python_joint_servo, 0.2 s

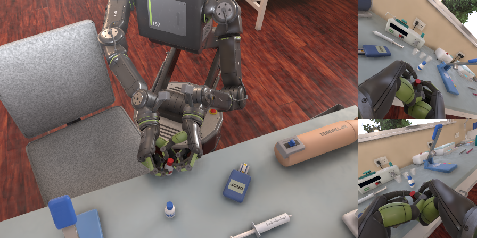R joints 83 -19 -90 35 -144 24 -67, 663 281 15, 22 81 -54, 97 -16 17, 8, tips 18 30 107, 20 62 108, 6 45 63, -10 43 56, -22 42 51. L joints 36 22 -11 102 2 -66 103, 664 274 46, 82 -45 -36, -46 -88 5, 9, tips 20 -29 108, 18 -63 107, 7 -44 64, -10 -42 56, -22 -41 51. Torso joints 174. Camera 1031 474 720, -59 -27 -76, -41 91 -1
right.servo_j([1.445, -0.336, -1.567, 0.608, -2.521, 0.411, -1.168])
right.gripper.move(0.008)
right.move_thumb(0.018, 0.030, 0.107)
right.move_index(0.020, 0.062, 0.108)
right.move_middle(0.006, 0.045, 0.063)
right.move_ring(-0.010, 0.043, 0.056)
right.move_little(-0.022, 0.042, 0.051)
left.servo_j([0.629, 0.386, -0.186, 1.783, 0.036, -1.155, 1.799])
left.gripper.move(0.009)
left.move_thumb(0.020, -0.029, 0.108)
left.move_index(0.018, -0.063, 0.107)
left.move_middle(0.007, -0.044, 0.064)
left.move_ring(-0.010, -0.042, 0.056)
left.move_little(-0.022, -0.041, 0.051)
torso.move(0.174)

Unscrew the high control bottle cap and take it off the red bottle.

right.servo_j([1.444, -0.345, -1.569, 0.596, -2.521, 0.410, -1.170])
right.gripper.move(0.000)
right.move_thumb(0.019, 0.039, 0.102)
right.move_index(0.020, 0.049, 0.101)
right.move_ring(-0.010, 0.044, 0.056)
right.move_little(-0.021, 0.042, 0.051)
left.servo_j([0.630, 0.383, -0.189, 1.780, 0.034, -1.157, 1.800])
left.gripper.move(0.018)
left.move_thumb(0.017, -0.022, 0.107)
left.move_index(0.017, -0.067, 0.108)
left.move_middle(0.007, -0.044, 0.070)
left.move_ring(-0.010, -0.040, 0.062)
left.move_little(-0.021, -0.039, 0.057)
